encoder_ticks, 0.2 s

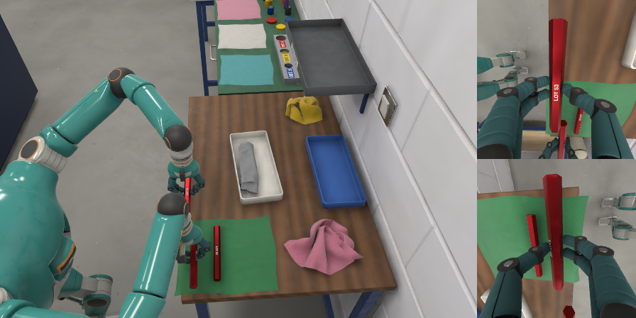R joints 116 47 -63 96 91 -100 -105, 523 -49 84, 10 0 -99, -99 0 -10, 16, tips 0 -17 145, 12 16 147, -12 16 147. L joints 139 67 -96 100 -65 86 57, 507 156 113, -1 0 -100, 100 -4 -1, 17, tips 0 17 144, 12 -18 146, -12 -17 146. Torso joints 367. Base. Camera 621 -572 1045, 4 67 -74, 100 -7 -1
3373,2583,1327,3141,3080,908,853,16,0,-17,145,12,16,147,-12,16,147,3635,2808,955,3188,1303,3024,2697,17,0,17,144,12,-18,146,-12,-17,146,367,0,0,2048

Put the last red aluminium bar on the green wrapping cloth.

3387,2534,1306,3088,3043,929,846,2,0,-1,138,12,3,142,-12,2,142,3629,2819,956,3166,1295,3032,2664,2,0,3,139,12,-8,143,-12,-6,142,367,0,0,2048
